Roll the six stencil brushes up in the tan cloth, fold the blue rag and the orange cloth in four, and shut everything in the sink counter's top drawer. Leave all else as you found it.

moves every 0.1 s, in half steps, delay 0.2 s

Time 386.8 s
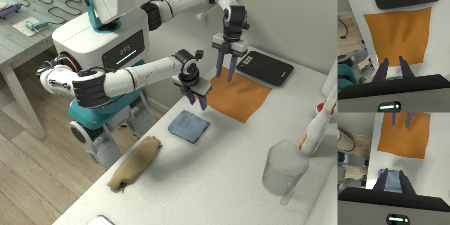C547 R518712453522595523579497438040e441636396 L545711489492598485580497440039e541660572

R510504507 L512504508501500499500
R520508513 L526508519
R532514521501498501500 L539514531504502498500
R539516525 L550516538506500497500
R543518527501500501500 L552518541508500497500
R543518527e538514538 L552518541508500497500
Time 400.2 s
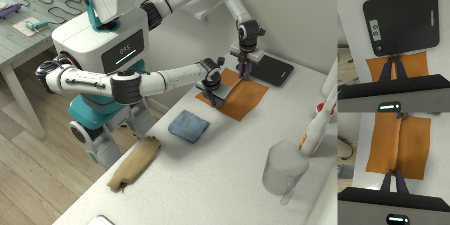C547 R538730469521594527577501437016e461651413 L573731512509599511577500436016e538644571

R500506497
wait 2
R500506497499500501493 L500504503501500499493
R500506497499500501493 L500504503501500499493
R499506499499500501493 L501506501500500500493
L501504501501500501494
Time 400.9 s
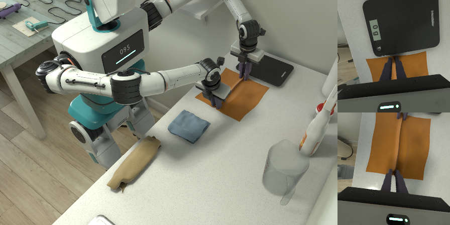C547 R538730469521594527577501437013e461651413 L573731512508599510577500436013e538645571

hold
hold
hold
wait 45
Re501512496
Re502532489
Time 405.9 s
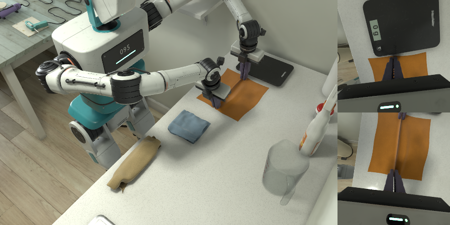C547 R538730469521594527577501437004e461651413 L573731512508599511577501436003e538645571

Re502546486
Re499548486
Re503550491
R500504497e501550493 L500502500
R498494496499502501500 L499492499e500502503
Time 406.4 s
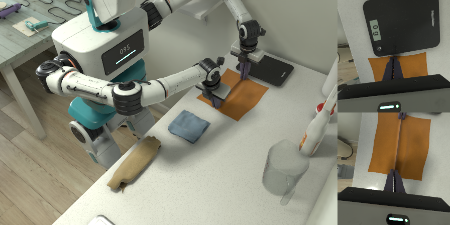C547 R538730470521594527578501437004e461659410 L573731512508599511577501436003e538644571

R497480494 L500478497e499508507
R494464495500504500495 L500462494500502497500e497504506
R494456495500504500500 L500454492500504497500e499502504
R493454496499504501500 L498452490501504499500e503502497
R493454496499504501500 L500454489501506501500e504502493
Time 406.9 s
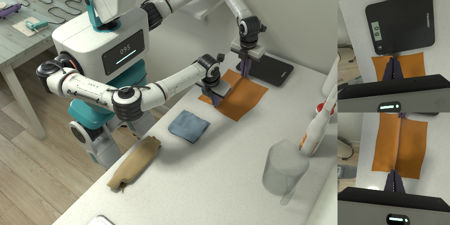C547 R537725468521594526576501435003e461663409 L573725511509599511576500435003e538645572

R493456496499506501500 L502454486501508501500e505498486
R493454496500508503500 L502454486503508503500
R494454497500508503500 L504454487503506503500
R493456499500508503500 L502454486501508501500
R493456499503508503500 L504456484501510501500
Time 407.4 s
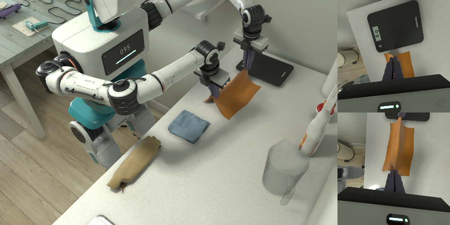C547 R535712467521595524572502431002e459655408 L573712507508599512572502431003e539644570

R492460500503510503500 L505460483503512503500
R493468505502514504500 L506468479506514503500
R492476509503518506500 L509476476506518503500
R491480513506522505500 L510482474504524504500
R489484517506524505500 L512486473506526505500
